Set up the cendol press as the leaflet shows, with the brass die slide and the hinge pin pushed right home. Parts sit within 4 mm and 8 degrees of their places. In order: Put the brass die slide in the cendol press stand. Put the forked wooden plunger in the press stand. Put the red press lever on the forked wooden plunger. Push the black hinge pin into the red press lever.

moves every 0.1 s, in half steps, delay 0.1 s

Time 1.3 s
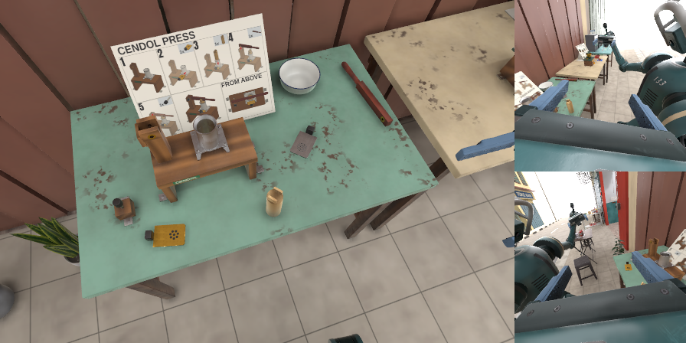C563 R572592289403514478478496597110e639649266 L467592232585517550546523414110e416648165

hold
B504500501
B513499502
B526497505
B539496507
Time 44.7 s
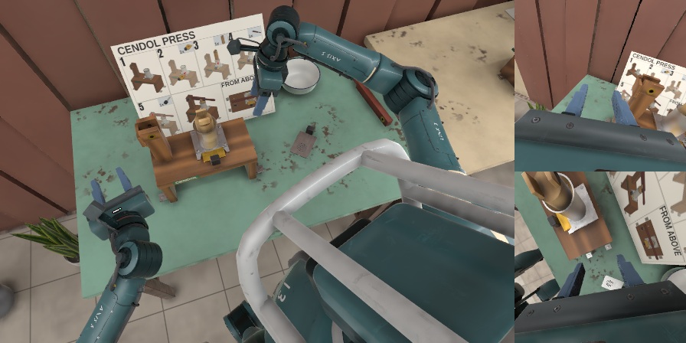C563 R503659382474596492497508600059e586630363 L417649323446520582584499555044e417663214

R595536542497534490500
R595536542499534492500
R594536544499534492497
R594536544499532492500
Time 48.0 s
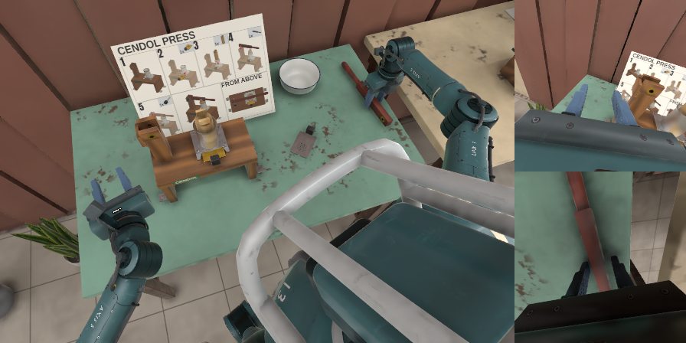C563 R596710423497600497592504539040e613640353 L417649323446520582584499555044e417663214

hold
R500500500500500500460
R500500500
hold
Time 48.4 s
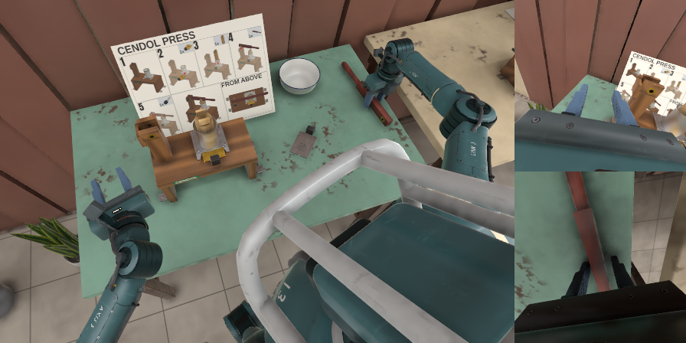C563 R596710423497600497592504539034e613640352 L417649323446520582584499555044e417663214

hold
hold
hold
R500498500
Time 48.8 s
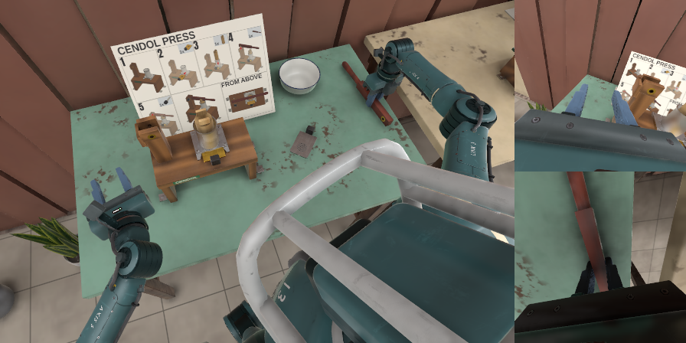C563 R596710423497600497592504539019e613640353 L417649323446520582584499555044e417663214

R500484500
R500466500
R500454500
R500450500
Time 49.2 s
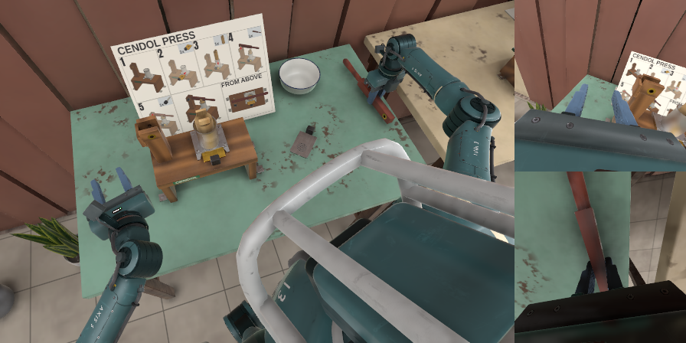C563 R596704423497600497592504539019e615638352 L417649323446520582584499555044e417663214

R500460500
R499472502
R500486500
hold
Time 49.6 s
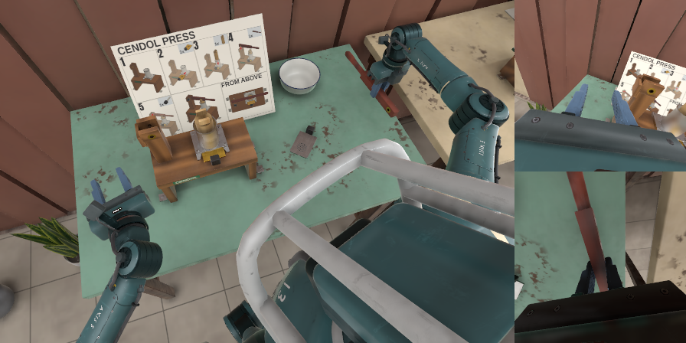C563 R596698423497600497592504539019e616635352 L417649323446520582584499555044e417663214

hold
hold
R481490492500508500500
R458478483502514501500
R444468475502518501500
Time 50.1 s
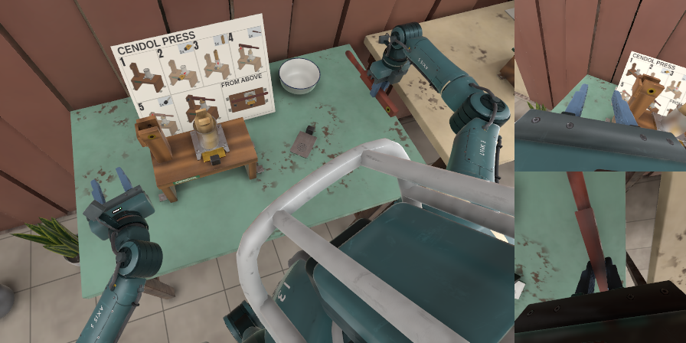C563 R594697422497600497593504537019e617635352 L417649323446520582584499555044e417663214

R436464472500522503500
R424458469500526503500
R418454464500528503500
R416454463500528503500
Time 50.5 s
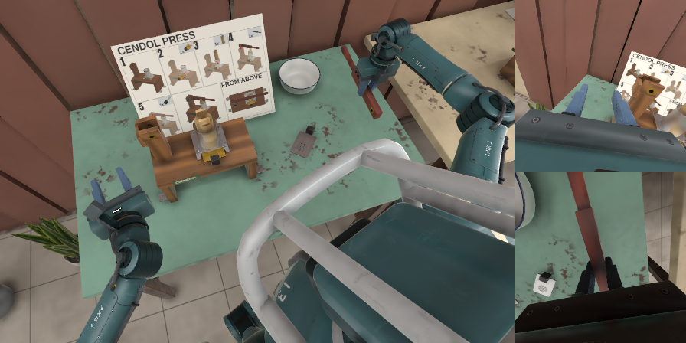C563 R578688415495600500598505519019e619633351 L417649323446520582583499555044e417663214

R415452465501528506500
R413452463502528504500e485488511
R416452463500530503500
R415454465500530503500
